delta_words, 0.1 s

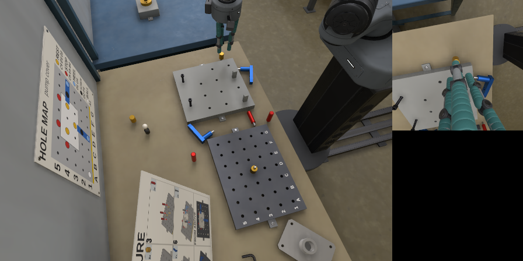R 81 661 734, 0 100 -1, 67 1 74, 32. Base. Camera 1606, -4 88 47, 100 4 0

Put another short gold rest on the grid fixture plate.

R left 2 down 9 away 9 cw 2 B500500500
